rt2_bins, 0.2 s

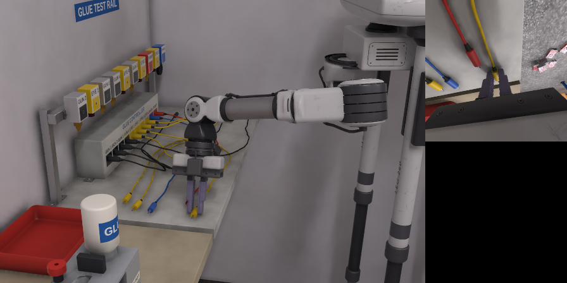R 634 254 17, 7 35 -93, -98 21 0, 12. Base. Camera 588 1285 573, 1 -93 -36, -100 0 -1

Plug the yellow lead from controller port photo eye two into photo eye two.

0 127 128 133 128 128 128 254 128 128 128
